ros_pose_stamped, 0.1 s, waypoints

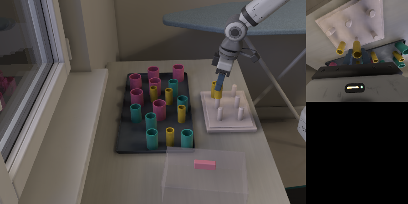R 450 -175 121, 17 -7 -98, 41 91 0, 26. Camera 796 889 821, -8 -82 -57, -99 13 -4
pose: {position: {x: 0.4501, y: -0.1752, z: 0.1213}, orientation: {x: 0.209, y: 0.974, z: -0.018, w: 0.090}}
gripper: {position: 0.0262}

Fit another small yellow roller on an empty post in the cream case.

pose: {position: {x: 0.4499, y: -0.1752, z: 0.1104}, orientation: {x: 0.209, y: 0.974, z: -0.018, w: 0.090}}
gripper: {position: 0.0216}
